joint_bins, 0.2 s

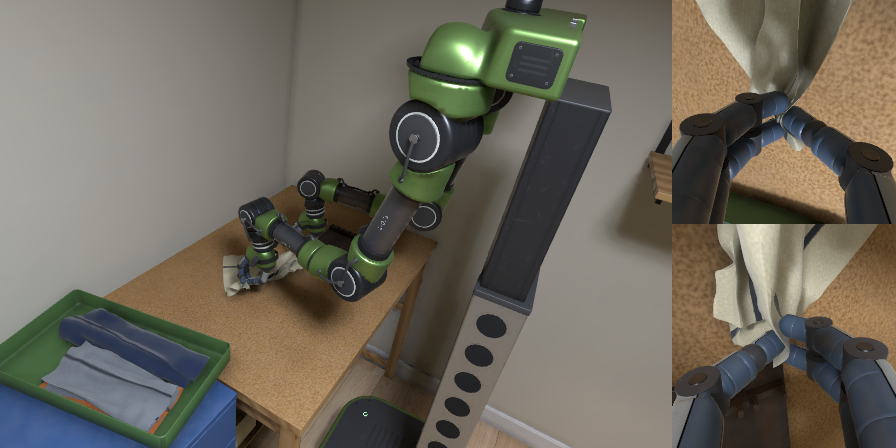R joints -12 4 91 4 -110 15, 512 -133 89, 42 -1 -91, 91 -3 42, 0, tips 0 -8 146, 12 5 147, -12 5 147. L joints -15 10 84 4 -109 14, 536 102 85, 40 -2 -92, -92 2 -40, 0, tips 0 7 146, 12 -5 147, -12 -6 148. Torso joints 757. Base. Camera -67 945 939, 33 -79 -52, -88 -45 13

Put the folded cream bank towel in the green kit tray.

128 126 140 125 129 127 0 128 128 128 128 128 128 128 128 128 127 124 144 125 130 128 0 128 128 128 128 128 128 128 128 128 128 128 128 128
